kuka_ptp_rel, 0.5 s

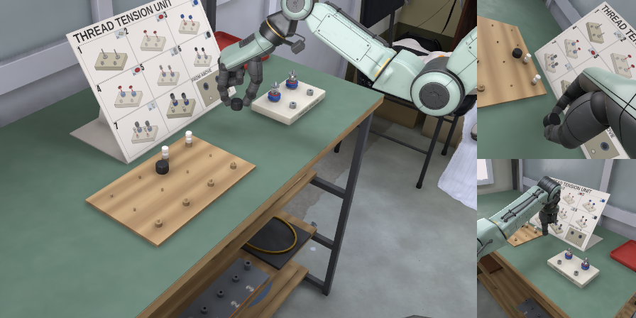R joints -7 21 91 21 -81 -33, 669 165 95, 1 0 -100, 73 68 1, 11, tips 20 35 149, 20 77 150, 8 54 76, -13 51 68. Torso joints 761. Camera 4 1029 721, 48 -64 -59, -77 -63 6

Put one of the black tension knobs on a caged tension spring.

PTP_REL {A1 13.78, A2 3.41, A3 -2.49, A4 10.01, A5 -10.40, A6 -19.05}
GRIP(0.0)
